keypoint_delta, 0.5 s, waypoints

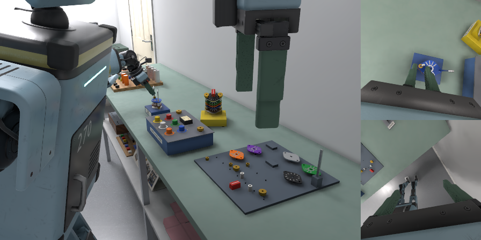R 78 106 326, 0 100 0, -2 0 -100, 110. L -161 434 1462, 47 86 19, 39 -1 -92, 20. Base. Camera 547, -2 37 93, 100 4 0

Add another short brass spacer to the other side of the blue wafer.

R500500500 L524433454497504492493505501 B500500500
